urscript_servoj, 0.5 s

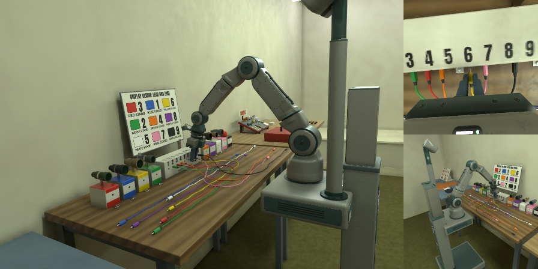R joints -2 31 1 104 -1 31 1, 617 24 53, 25 1 -97, 4 -100 0, 11. Torso joints 485. Base. Camera -228 1177 440, 55 -81 -18, -83 -55 -5
servoj([-0.0342, 0.5430, 0.0104, 1.8154, -0.0117, 0.5339, 0.0113])
rq_move(231)
set_torso([0.485])
set_base([0.000, 0.000, 0.0000])

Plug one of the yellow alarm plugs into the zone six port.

servoj([-0.0333, 0.5830, 0.0106, 1.7444, -0.0115, 0.5660, 0.0101])
rq_move(254)
